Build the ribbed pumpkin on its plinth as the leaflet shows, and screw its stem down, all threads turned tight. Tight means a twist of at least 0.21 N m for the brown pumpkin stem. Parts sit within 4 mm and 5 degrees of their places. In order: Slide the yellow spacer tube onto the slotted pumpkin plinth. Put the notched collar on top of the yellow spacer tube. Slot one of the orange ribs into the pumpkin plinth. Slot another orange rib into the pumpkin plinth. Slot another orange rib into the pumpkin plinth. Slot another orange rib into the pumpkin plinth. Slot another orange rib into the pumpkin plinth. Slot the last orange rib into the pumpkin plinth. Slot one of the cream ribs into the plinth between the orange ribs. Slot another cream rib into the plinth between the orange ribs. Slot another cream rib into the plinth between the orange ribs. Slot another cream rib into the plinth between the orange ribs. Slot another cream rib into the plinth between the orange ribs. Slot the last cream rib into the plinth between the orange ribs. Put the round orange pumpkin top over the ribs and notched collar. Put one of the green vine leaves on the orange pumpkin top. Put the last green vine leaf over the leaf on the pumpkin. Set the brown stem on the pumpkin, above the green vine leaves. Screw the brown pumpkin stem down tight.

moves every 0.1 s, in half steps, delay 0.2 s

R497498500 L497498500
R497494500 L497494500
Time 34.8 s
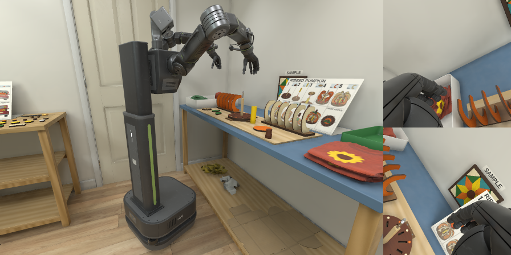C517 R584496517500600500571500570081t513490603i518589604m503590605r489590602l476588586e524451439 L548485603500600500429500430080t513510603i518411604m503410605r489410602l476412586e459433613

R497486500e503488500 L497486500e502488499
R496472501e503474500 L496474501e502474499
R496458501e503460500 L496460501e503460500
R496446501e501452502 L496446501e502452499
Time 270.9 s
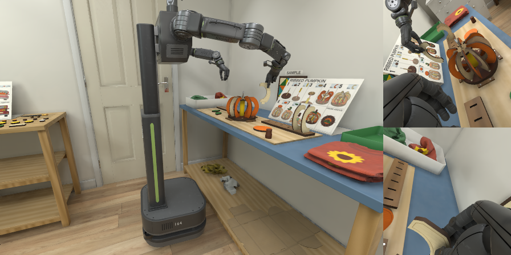C517 R621519539489599505510496599000t513532604i521544605m506545605r491536547l482535542e568459470 L564507611500600500442500581014t513474605i520447605m505447605r492466556l482467550e484447655

R454534523500460500500e495518555
R473516511500478500500
hold
hold
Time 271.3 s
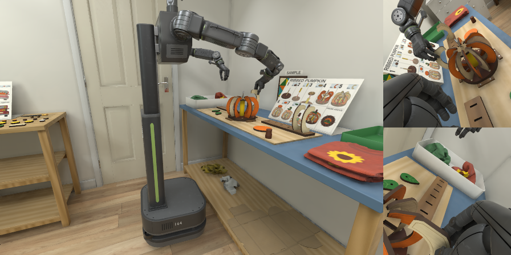C517 R609529546487599502473495596000t513532604i521544605m506545605r491536547l482535542e568465481 L564507611500600500442500581014t513474605i520447605m505447605r492466556l482467550e484447655

Rt507535479i494479488
hold
hold
hold
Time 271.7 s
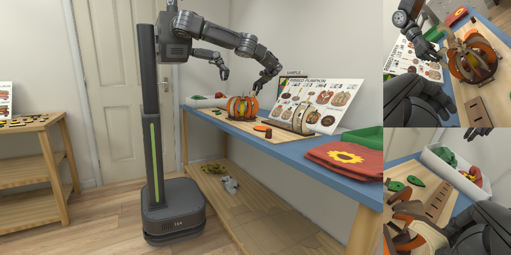C517 R608530547487599501469495595000t513532604i520544605m506545605r491536547l482535542e567465482 L564507611500600500442500581014t513474605i520447605m505447605r492466556l482467550e484447655

R498498497
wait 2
R488508491501504504500
R479518489501508507500
R476526488501508507500
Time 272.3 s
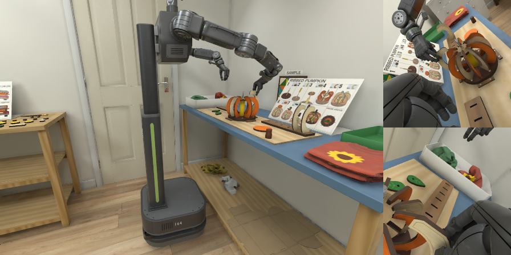C517 R608530547487599501469495595000t513532604i520544605m506545605r491536547l482535542e567465482 L564507611500600500442500581014t513474605i520447605m505447605r492466556l482467550e484447655

R480526490501506504500
R487518493
R492508496501502502500
hold
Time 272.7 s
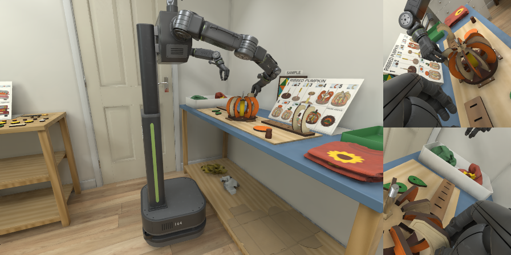C517 R604535545483599502474494596000t513532604i520544605m506545605r491536547l482535542e567468479 L564507611500600500442500581014t513474605i520447605m505447605r492466556l482467550e484447655

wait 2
R498500497
R496502498
R497510500
R497514500
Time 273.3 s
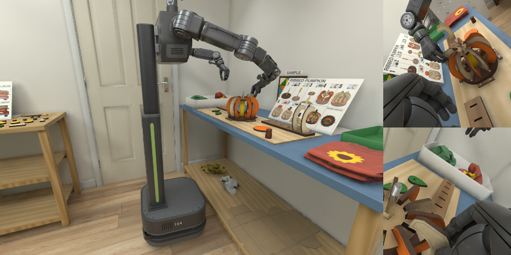C517 R604536545483598503474493596000t513532604i520544605m506545605r491536547l482535542e566469479 L564507611500600500442500581014t513474605i520447605m505447605r492466556l482467550e484447655

R496512498
R498506497
hold
hold
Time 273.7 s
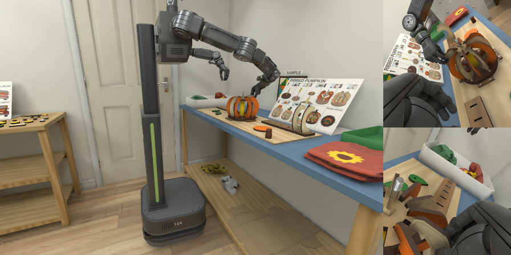C517 R604538545483598503474493596000t513532604i520544605m506545605r491536547l482535542e566470480 L564507611500600500442500581014t513474605i520447605m505447605r492466556l482467550e484447655

hold
R495500496500500497500
R491500495502500493500
R487502493503500490500
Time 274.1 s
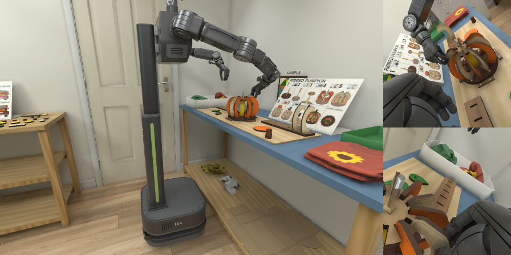C517 R604538545483598503474493596000t513532604i520544605m506545605r491536547l482535542e566470480 L564507611500600500442500581014t513474605i520447605m505447605r492466556l482467550e484447655

R484502492504500489500t505527486i496483491m499488493
R488502494t502510497i499494498m499496498
R494504495t500499500i500501500m501500500
Rt501499500m503501500
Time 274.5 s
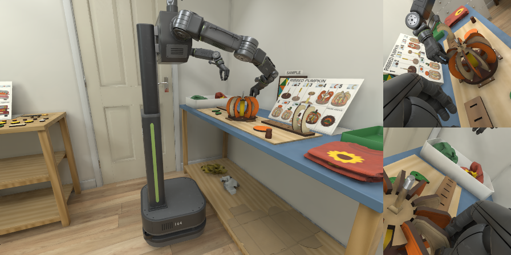C517 R602539545488599504474493596000t512532604i520544605m503545605r491536547l482535542e566470475 L564507611500600500442500581014t513474605i520447605m505447605r492466556l482467550e484447655

Rt500499500i500502500m501502500
Rt500499500i500502500m501502500
Rt500495500i500507500m501506500r500499501l500500501
Rl501498502
